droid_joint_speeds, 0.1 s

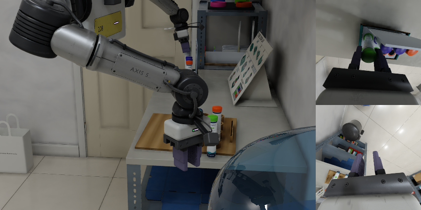R joints 96 68 -120 98 89 -65 66, 480 -450 1072, 1 0 -100, -58 -81 0, 26. L joints 74 108 -119 66 131 -46 -47, 130 829 1038, 23 0 -97, 25 -97 6, 33. Torso joints 521. Base. Camera 706 -1318 1528, -30 89 -34, 95 32 0

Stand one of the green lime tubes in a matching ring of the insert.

[0.00, 0.00, 0.00, 0.01, 0.00, 0.00, 0.01, 0.73, 0.02, -0.23, -0.29, -0.12, 0.05, 0.17, 0.07, 0.71, -0.001, 0.000, 0.000, 0.00]
